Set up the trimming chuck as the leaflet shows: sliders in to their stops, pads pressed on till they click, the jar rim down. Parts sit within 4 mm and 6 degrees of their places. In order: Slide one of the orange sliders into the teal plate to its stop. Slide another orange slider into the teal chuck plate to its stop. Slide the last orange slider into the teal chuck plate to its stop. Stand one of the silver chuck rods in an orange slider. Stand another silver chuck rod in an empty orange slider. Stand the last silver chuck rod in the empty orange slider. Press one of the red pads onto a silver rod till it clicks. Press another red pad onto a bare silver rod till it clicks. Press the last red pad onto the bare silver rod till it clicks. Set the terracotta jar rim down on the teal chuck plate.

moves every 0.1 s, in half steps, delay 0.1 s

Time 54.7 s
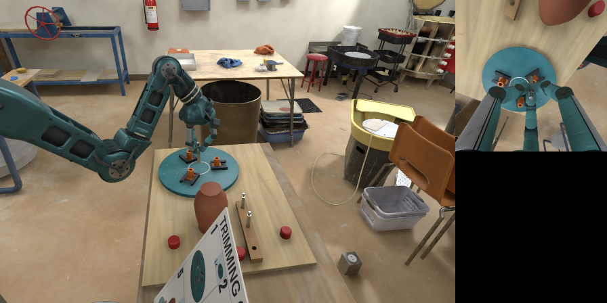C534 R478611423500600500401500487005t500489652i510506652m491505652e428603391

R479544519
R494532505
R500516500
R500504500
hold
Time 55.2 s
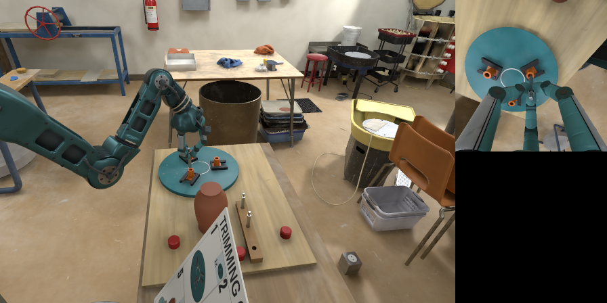C534 R472620428499600500402499481005t500489652i510506652m491505652e421607389

hold
Ri488492492m512492492
R501502499
R503506500i488492492m512492492
R503508500t500510494i488492492
R500510500i488492492
R500510500i488491492
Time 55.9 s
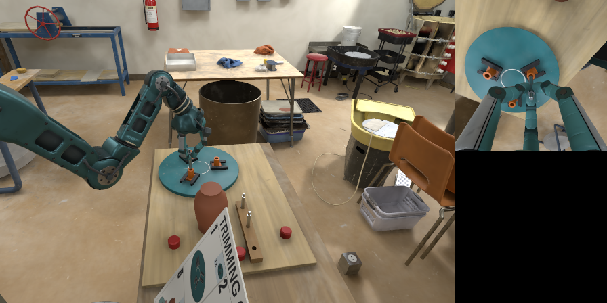C534 R473622428499600500402499481005t500489652i510506652m491505652e421607389

R500510500i488491493
R500510500i488491493
R500510500i488491493
R500510500i488491493m512492493
R500510500i488491493
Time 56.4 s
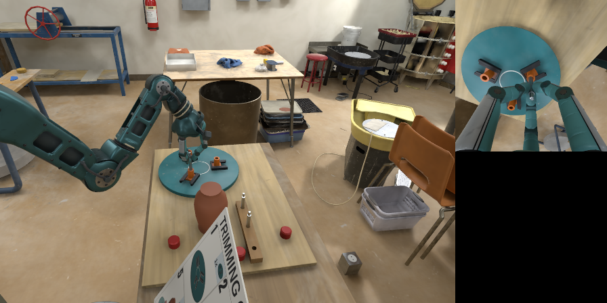C534 R473625428499600500402499481005t500489651i510506652m492505652e420608387

R500510500i488491492
R499510499i488491492m512492492
R499510499i488491492m512492492
R500510500i488491492m512492492
R500508500i488491492m512492492
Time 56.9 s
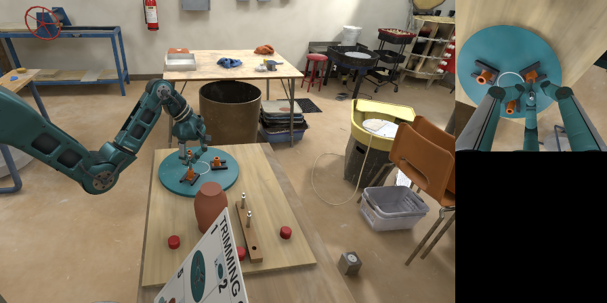C534 R472628428499600500402499481005t500489651i510506652m491505652e419609386

R500506500i488491492m512492492
Ri488491492m512492492
Ri488491492m512492492
Ri488491493m512492493
Ri488491493m512492493
Rt500508496i491493494m509494494
Rt500503499i497498498m503498498
